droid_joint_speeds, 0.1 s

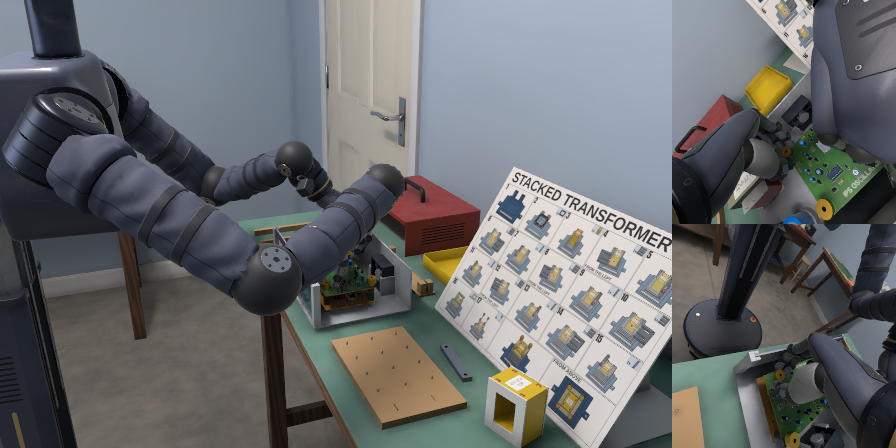R joints 54 28 -57 86 95 -101 -87, 459 -101 890, 0 0 -100, -76 65 0, 13, tips 15 30 124, 23 59 125, 6 56 126, -10 40 66, -22 39 59. L joints 40 15 -52 105 16 -90 45, 533 14 889, 0 0 -100, -98 18 0, 11, tips 15 -31 125, 25 -56 126, 6 -58 126, -10 -40 66, -22 -39 59. Torso joints 708. Base. Camera 244 -1076 1397, 22 90 -37, 97 -24 -2

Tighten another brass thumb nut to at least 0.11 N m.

[-0.40, 0.43, 0.34, 0.65, -0.26, 0.88, 1.52, 1.00, 0.006, 0.067, -0.021, -0.005, -0.030, -0.013, -0.005, -0.030, -0.014, 0.000, 0.000, -0.020, 0.003, -0.001, -0.020, 0.18, 0.43, 0.04, -0.11, 1.31, 0.93, -1.66, 1.00, 0.005, -0.072, -0.028, -0.004, 0.032, -0.011, -0.005, 0.033, -0.018, 0.000, -0.001, -0.022, 0.005, -0.009, -0.019, 0.000, 0.000, 0.000, 0.00]
